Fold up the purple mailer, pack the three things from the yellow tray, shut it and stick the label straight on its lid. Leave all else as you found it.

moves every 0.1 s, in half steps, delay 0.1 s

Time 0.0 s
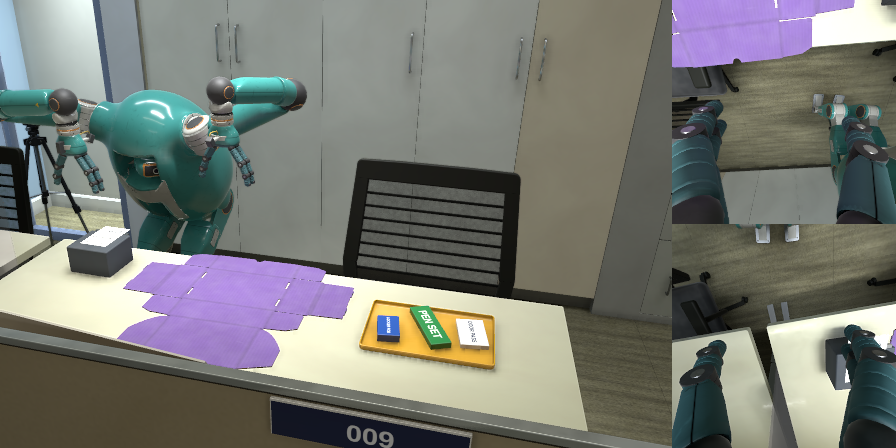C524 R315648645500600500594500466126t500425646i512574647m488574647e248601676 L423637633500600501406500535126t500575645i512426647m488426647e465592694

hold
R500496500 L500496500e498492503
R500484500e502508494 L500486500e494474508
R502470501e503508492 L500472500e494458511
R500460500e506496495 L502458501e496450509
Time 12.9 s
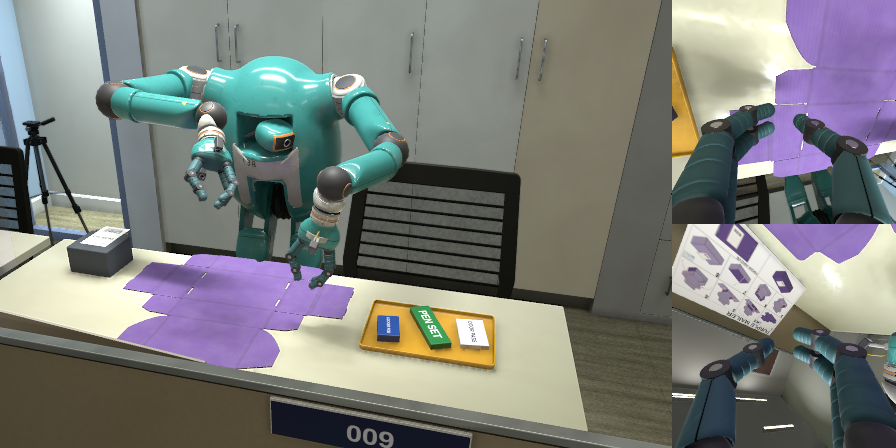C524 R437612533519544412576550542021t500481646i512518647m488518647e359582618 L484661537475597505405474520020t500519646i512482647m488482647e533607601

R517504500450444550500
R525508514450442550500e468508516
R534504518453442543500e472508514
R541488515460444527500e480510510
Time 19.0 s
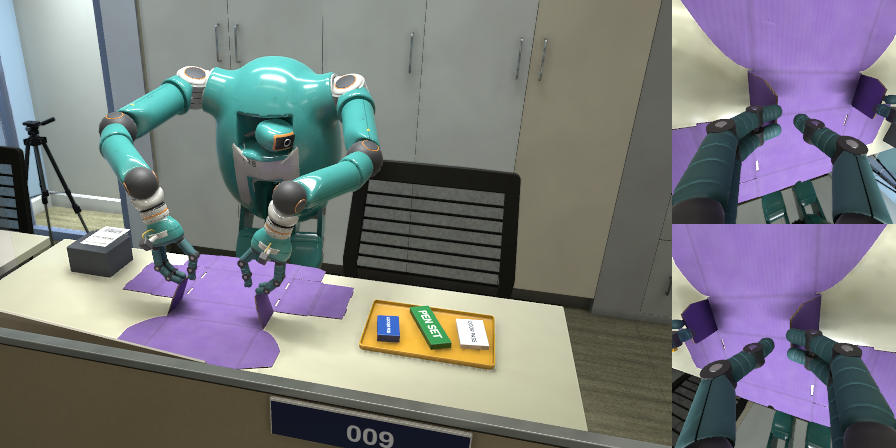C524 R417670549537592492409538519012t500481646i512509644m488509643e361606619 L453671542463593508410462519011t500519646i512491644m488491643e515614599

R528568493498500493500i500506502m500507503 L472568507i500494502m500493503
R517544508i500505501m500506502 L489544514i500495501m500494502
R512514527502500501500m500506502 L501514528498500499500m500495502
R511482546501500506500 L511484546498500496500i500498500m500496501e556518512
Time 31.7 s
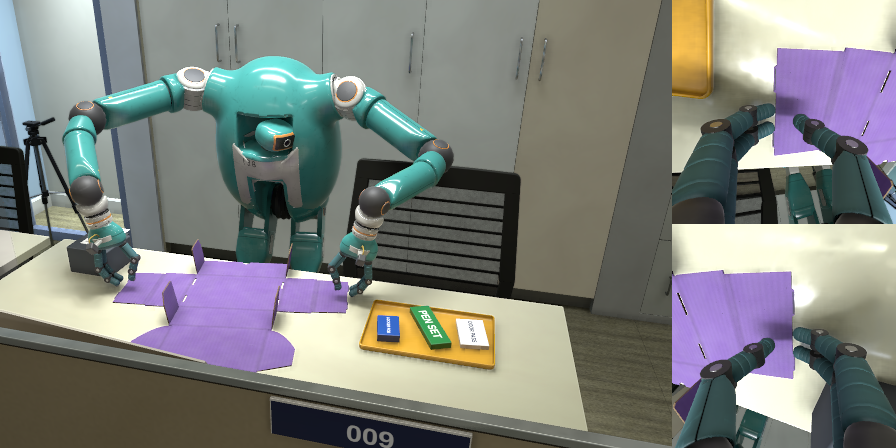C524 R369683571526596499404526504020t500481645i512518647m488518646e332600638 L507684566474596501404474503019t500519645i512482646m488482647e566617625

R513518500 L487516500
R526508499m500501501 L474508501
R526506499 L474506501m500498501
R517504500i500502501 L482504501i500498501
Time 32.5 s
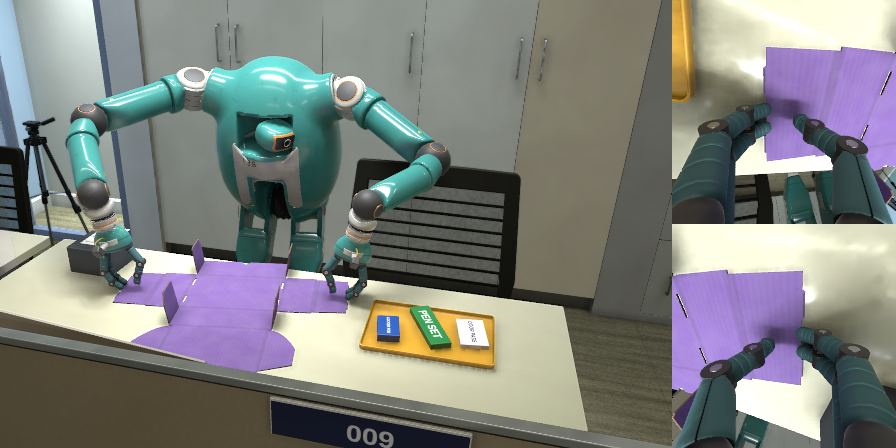C524 R373682571525597499403525504025t500481645i512523648m488523648e333601637 L503684566475597501403475503025t500519645i512477648m488477648e564619624

R521452498i500494499m500494499 L477452500i500506499m500507499
R530452497i500493498m500492498 L470450503i500508498m500509498
R540452497i500491498m500490498 L460452503i500510497m500510497
R550454497i500489497m500489497 L450456503i500511496m500512496
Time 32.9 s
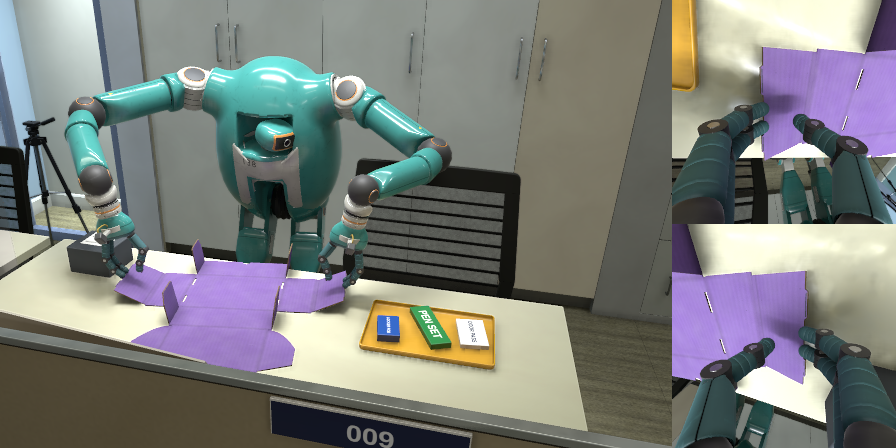C524 R376672571525597499403525504026t500481645i512524648m488524648e332595637 L500674566475597501403475503026t500519645i512476649m488475649e563615621

R562462497i500488496m500488496 L438464503i500513496m500513496
R571476495i500488496m500487496e521486476 L428476503i500512496m500513496
R571494495i500491497 L429496502i500510497m500510498
R562504497i500496499 L439506502i500504499
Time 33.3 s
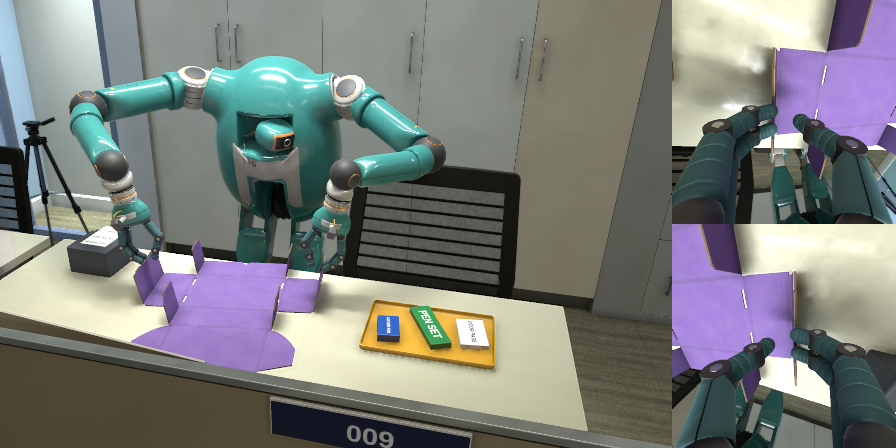C524 R389666570525597499403525504014t500481645i512512644m488512644e336592632 L487668566475597501403475504013t500519645i512489644m488489644e557615616

R538504499i500500501m500500501 L462504501i500499501m500500501
Ri500505502m500505502 Li500497502m500497502
Ri500506502m500506502 Li500494502m500496502
Ri500506502m500506502 Li500494502m500495502
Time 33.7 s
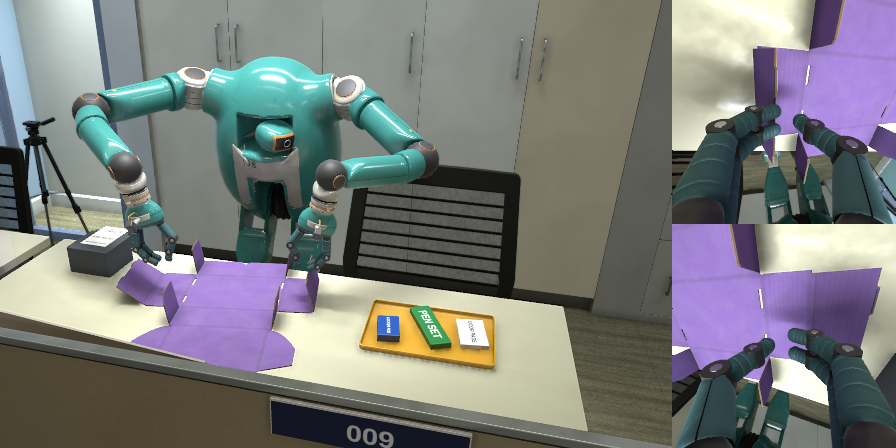C524 R394666570526597499403526504016t500481645i512514646m488514646e338593631 L482668566474597501403474504013t500519645i512488645m488488645e554616614

Li500493502m500494502
Lm500494502
R472498501501500496500 L528502499500500503500i500493502m500494502
R428492503500500490500 L572498497501500508500i500493502m500494502
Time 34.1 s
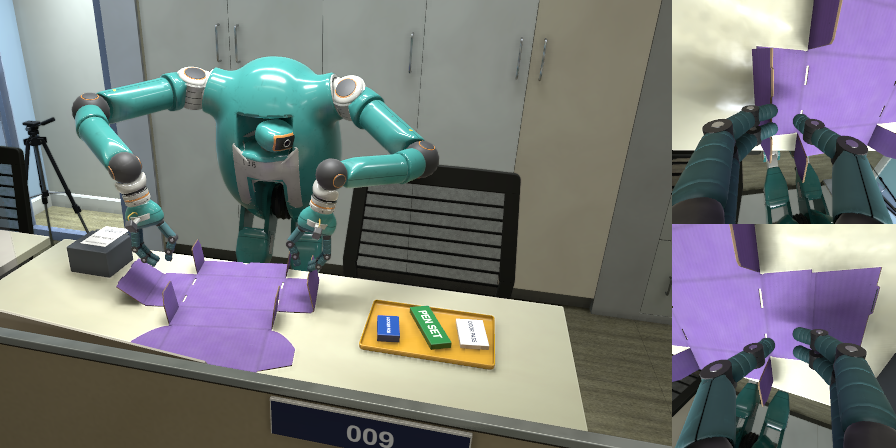C524 R392666570527596499404527503020t500481645i512518647m488518647e337593632 L484667566473596501404473504017t500519645i512485645m488485646e556615615

R402502504500502487500 L597506497502500514500m500493502
R404522506499500484500 L598524498501502518500i500497501m500496501
R424546505501500486500 L578544496499500514500i500502500m500500499
R450562503500500490500 L550560497500500510500m500502499
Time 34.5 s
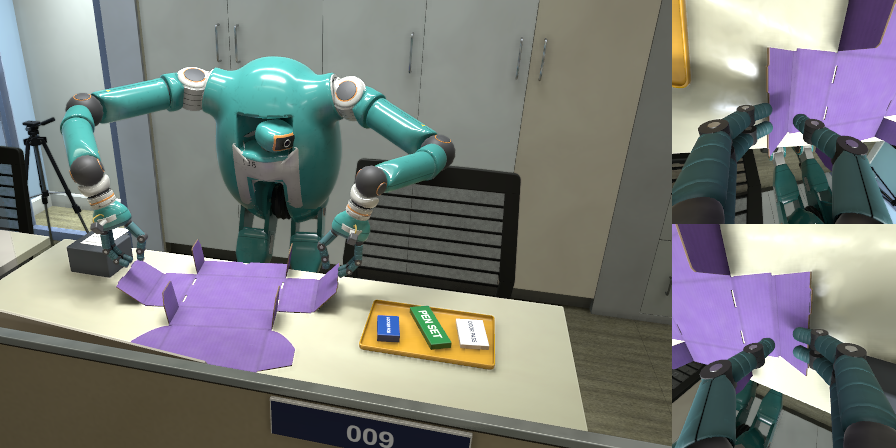C524 R374669571536593498407536504020t500481645i512518647m488518647e330595639 L502670566464593502407464504022t500519645i512479647m488480647e566614624

R493556500500500497500 L508556499500500503500
R531536498501500506500 L469536502499500494500
R557512497500500513500 L444512501500500487500
R568494496501500516500 L435496504499500484500
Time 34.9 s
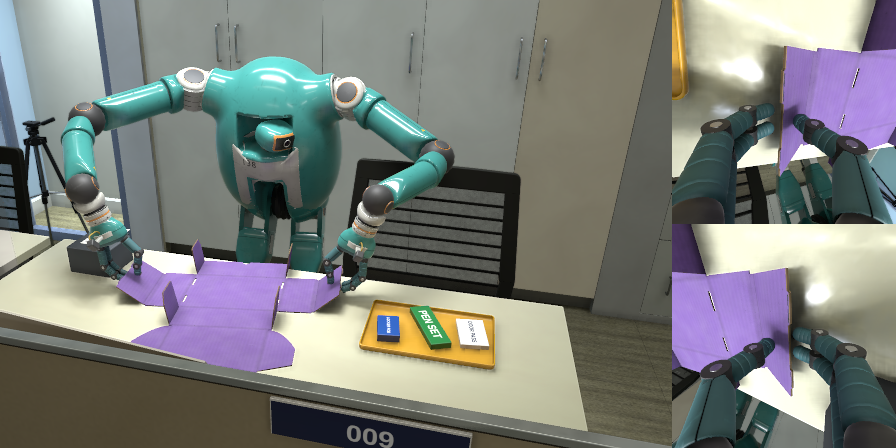C524 R377678571535594499406535504020t500481645i512518647m488518647e332601638 L499680566465594502406465504020t500519645i512481647m488481646e565619624

R558498496499500514500 L442498501499500484500
R544516498499500512500e526496475 L456516502500500487500
R527532500501500508500 L472530501500500493500
R516532499 L486534499500500497500m500501500
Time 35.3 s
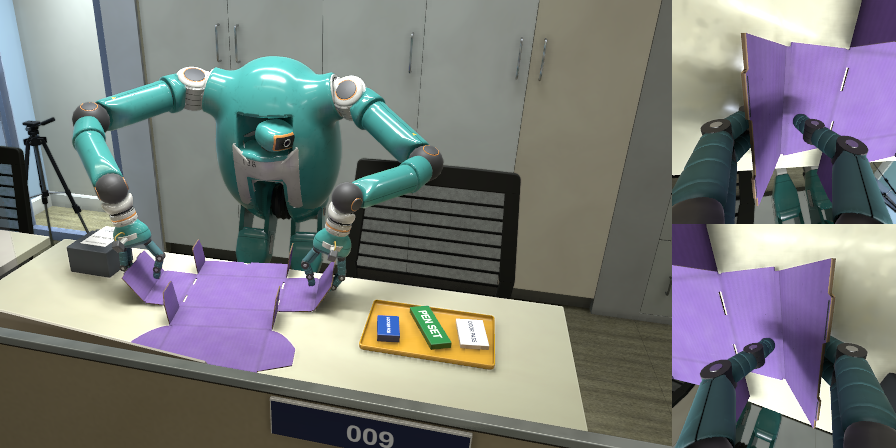C524 R386681570526597499404526504021t500481645i512519647m488519647e337600633 L490682566474596501404474504021t500519645i512481647m488481647e557620619

R512510501500500503500m500499499 L492510501500500497500i500501499
R516468499499500504500i500499499 L486468502499500494500
R524442498498500509500 L476440502499500492500m500502500
R534440498500500513500i500498499 L466440502500500487500i500502499
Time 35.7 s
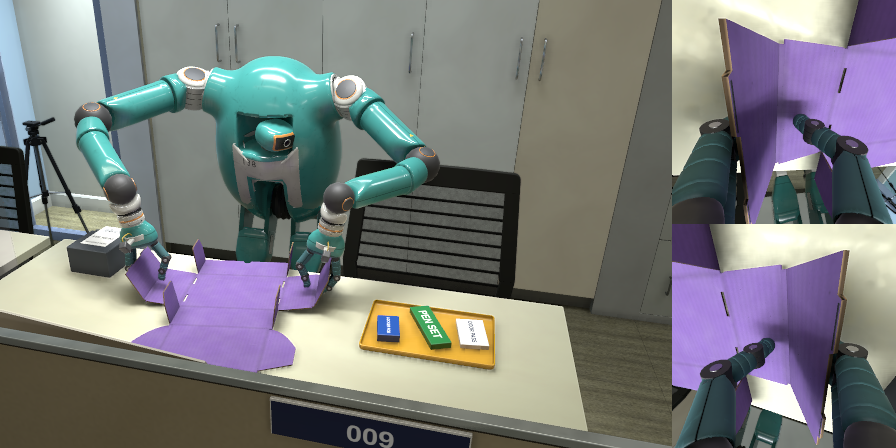C524 R389678570523597499403523504022t500481645i512520647m488520647e338599632 L487680566477597501403477504022t500519645i512480647m488480647e556620617

R544446498501500516500i500497499m500497499 L456446502499500484500i500503499
R552450497501500516500i500496499m500496499 L449452502500500483500i500504499m500504499
R560460497501500516500i500495499m500496499 L440460503500500483500i500504499m500505499
R564470498501500516500m500496499 L435468504499500484500i500504499
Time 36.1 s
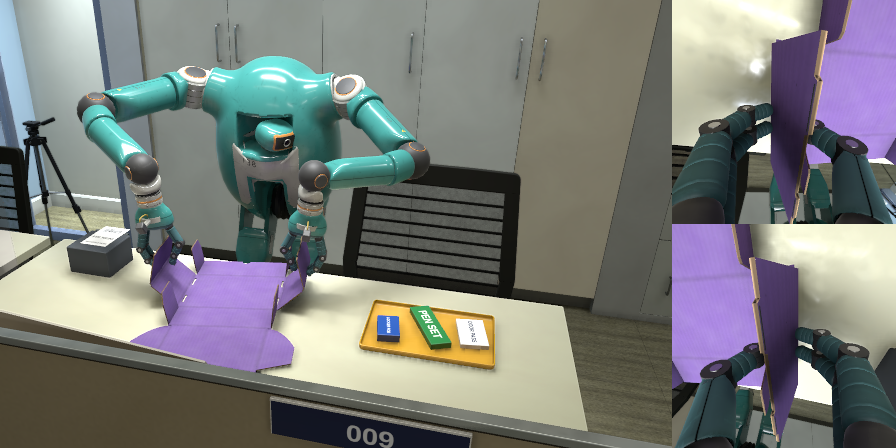C524 R399666570510599499401510504021t500481645i512519647m488519646e346590625 L477668567490600501401490504021t500519645i512481647m488481647e545614608

R568480499502500514500 L433478503498500486500
R570488497502500514500m500497500 L433488503500498487500i500503500m500504499e424500471
R538480499 L462480501
R490458500501500498500 L510460500500500503500m500503499
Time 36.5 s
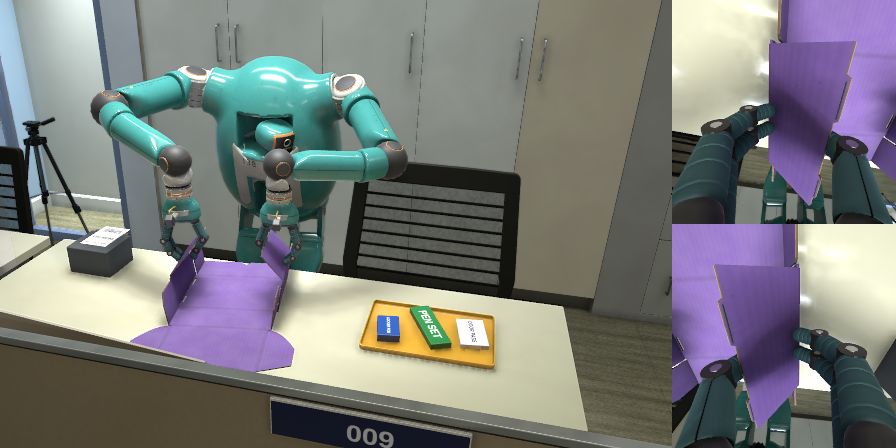C524 R411663569501600500400501504019t500481645i512517646m488517646e356588619 L465664567499600500400499504019t500519645i512483646m488482647e533613602

R454428501499500492500e454458525 L544430498500500507500i500501500
R445412504500500490500i500501500e448450533 L553412499500500510500i500499500
R459428525496500492500m500501500 L519426504i500498500m500499500e530448500
R483464557490500497500m500502500 L463460510499500502500m500498500e482460484
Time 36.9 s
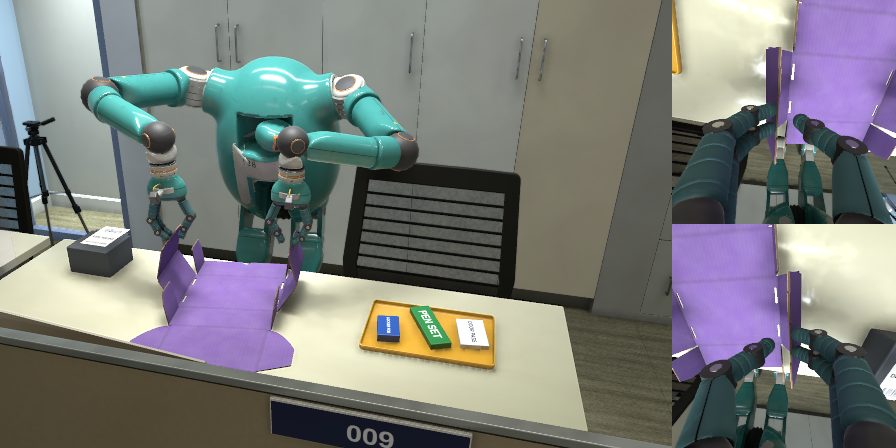C524 R403647570506600499400506504018t500481645i512516646m488516646e349581623 L473649567494600499400494504018t500519645i512484646m488484646e540607603

R501502576487500500500 L423504513498500499500
R514522578487500500500 L412540514497500498500
R525532574486500502500 L417562511496500499500
R528536573486500502500 L423574510496500499500
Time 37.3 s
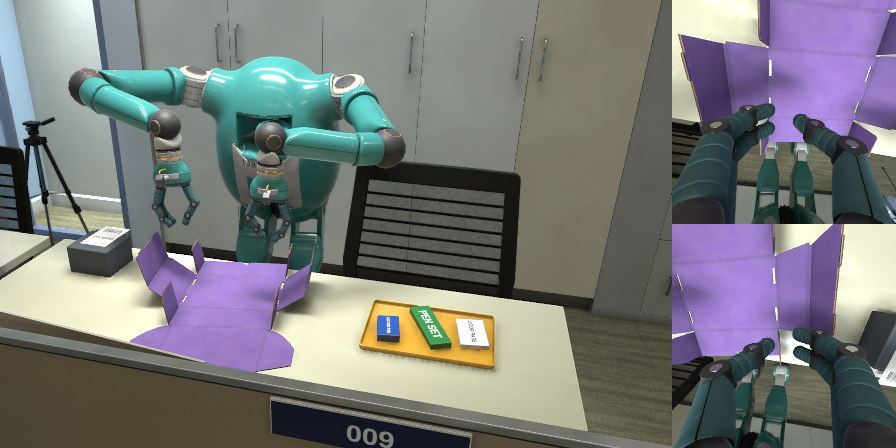C524 R404649588506599488400506504020t500481645i512517646m488518646e338577632 L455654570494600497400495504019t500519645i512482646m488482646e527606599

R526540572486500502500 L438588509496500499500
R523546567487500500500 L457598508496500499500
R518558553487500500500 L474606505496500499500
R511572533486500502500e502544494 L482608504496500499500
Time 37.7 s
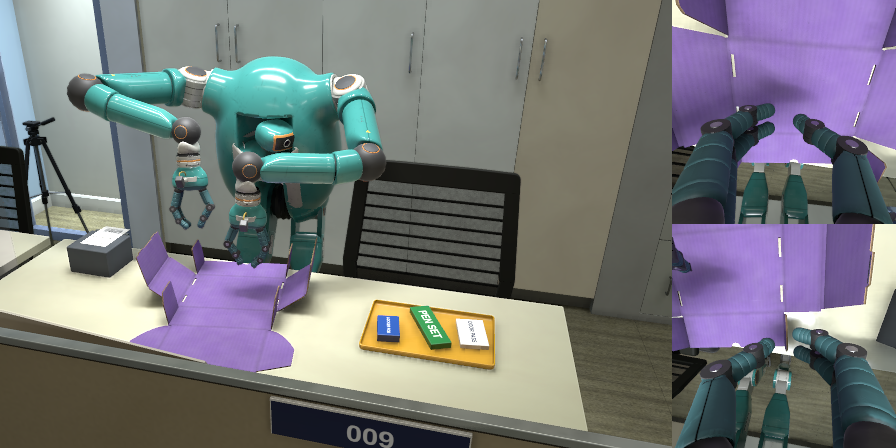C524 R408658600505598478400506503020t500481645i512517646m488518646e336581633 L446671571496600495400496504020t500519645i512482646m488482646e519613599

R504558515490500500500e504536495 L488580503496500499500
R501528506 L494536501
hold
hold
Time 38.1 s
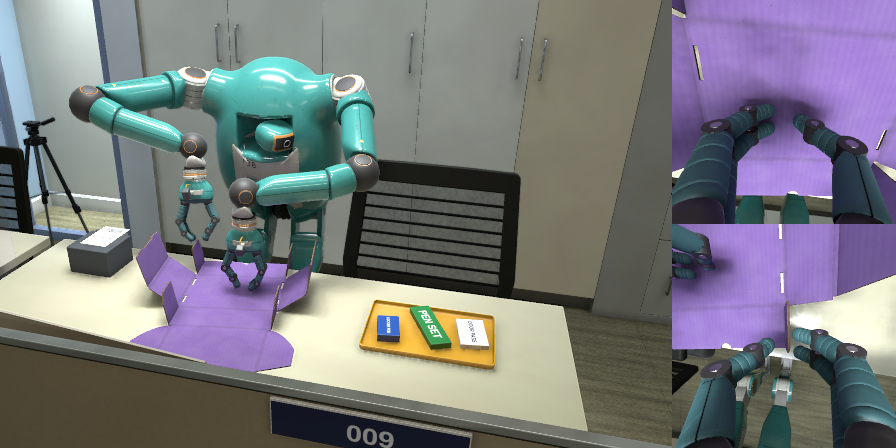C524 R409667603505596473400506503020t500481645i512517646m488518646e337588632 L443685572496600493400497504020t500519645i512482646m488482646e516621602

R498504499t500501500 L502502501
R496526499t500505500i500496500m500496500 L503516500500502500500
R494544501 L503530500
R497534500t500505500m500496500 L501524498m500499501
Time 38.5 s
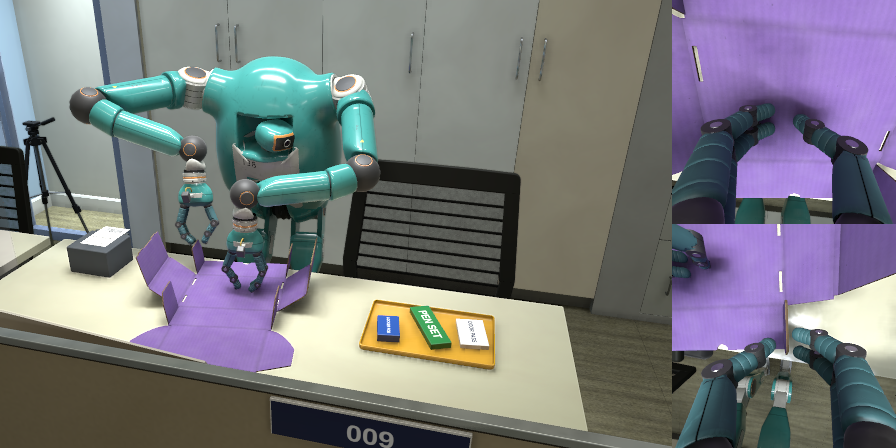C524 R408672603504596473400505503014t500484645i512515646m488516646e337591632 L444686572496600493400496505019t500519645i512482646m488483645e516622602

Rt500505500i500496500m500495500 L500524500
R500502497t500505500i500496500 Lt500498500i500501500m500498502
Rt500505500i500496500m500495500 Lt500494498i500504499m500501501
Rt500505500i500496500m500495500 Lt500490497i500507498m500504500
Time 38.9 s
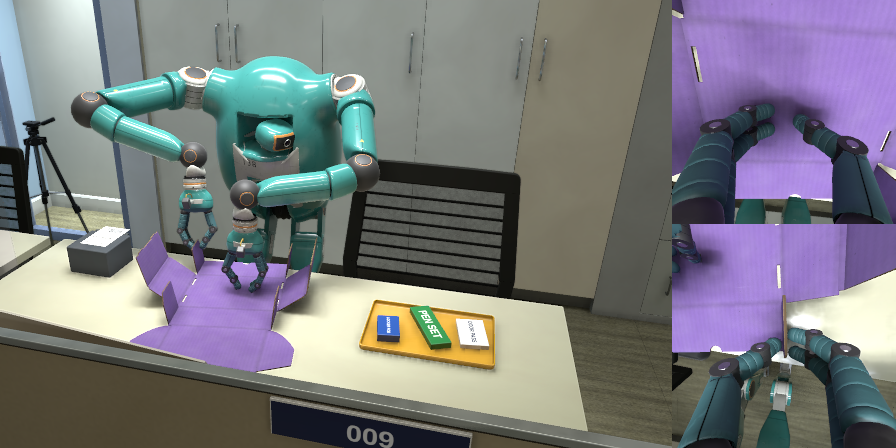C524 R408674604504596473400505503004t500490645i512511646m488511646e337593632 L444686572496600493400496505019t500518645i512482646m488482644e516622602

Rt500505500i500496500m500495500 Lt500489497i500508498m500505500
Rt500501500i500498500m500495500 L500522500500500500500t500493497
R499498494t500504498i500498499m500497499 Lt500498500i500502500
R501492486t500511494i500493496m500493496 Lt500503501i500499501m500502502
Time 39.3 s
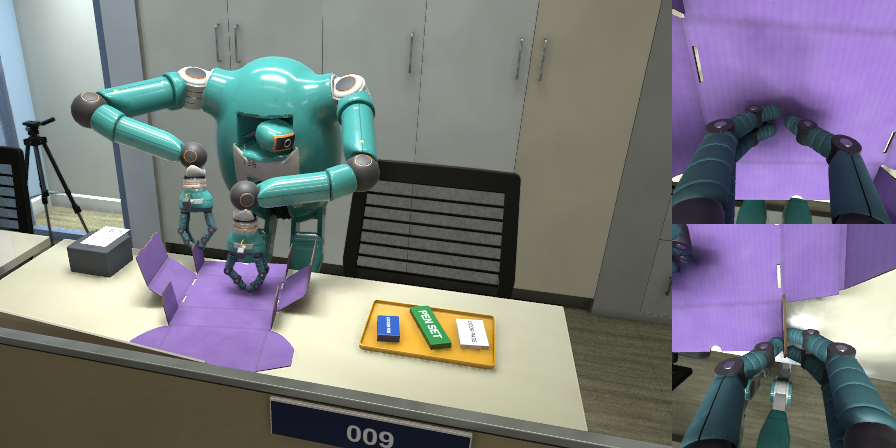C524 R408674604504596473400505503000t500491646i512509647m488508647e337592632 L444687572497600493400498505004t500509642i512489644m488485642e516622602

R502484477502502501500t500517490i500488494m500488493 Lt500505502i500497501m500500503
R503484470514502501500t500518490i500487494m500487493 Lt500507502i500496501m500499503
R503484470528500499500t500517491m500487494 Lt500507503i500495502m500498504
R502486467534500498500 Lt500507503i500495502
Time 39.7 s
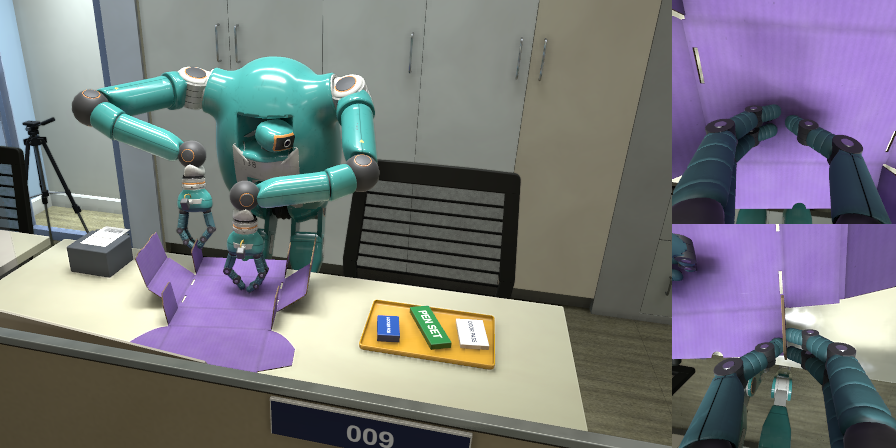C524 R409671600504598480400505504000t500493645i512508646m488508646e338591630 L444687571497600493400497505006t500510642i512488644m488486643e516622602

R505486466537500497500 Lm500496504
R505488466537500497500i500489495 Lt500506502
R503492465537500497500 Lt500506502i500496501
R502496464537500497500e544508471
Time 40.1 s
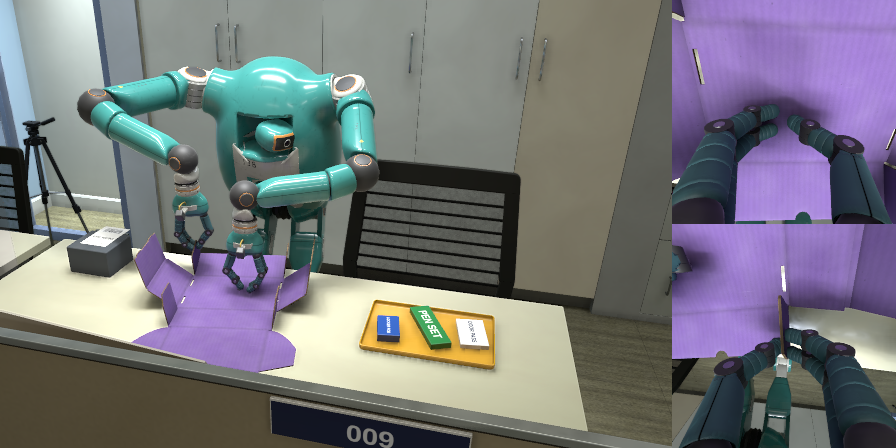C524 R410669593505599512400505505000t500493645i512508646m488509646e346590624 L444687571497600493400497505009t500513643i512487645m488486643e516622602

R502500464537500497500
R501504466536500499500
R499510467536502499500
R498514466537502497500
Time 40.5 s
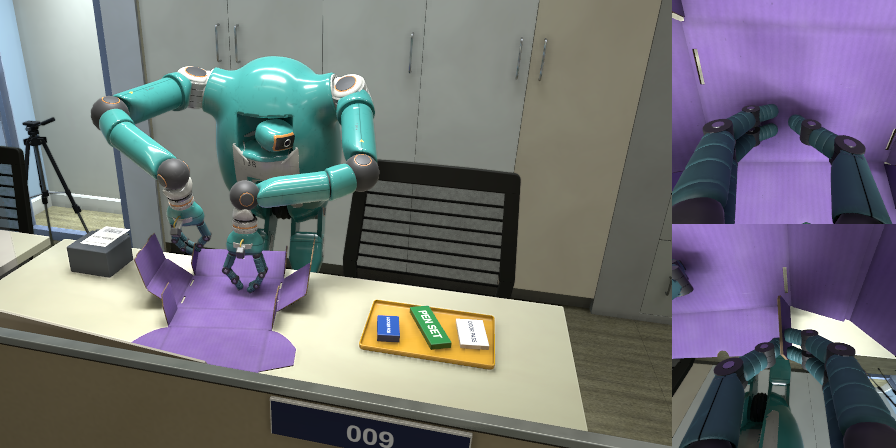C524 R410668588506594535400505506000t500493645i512507645m488509646e355592619 L444687571496600493400497505010t500513643i512486645m488486643e516622602

R497520468534500498500 Lt500504502
R497526468513500500500
R495534466492500501500
R493542465483502502500
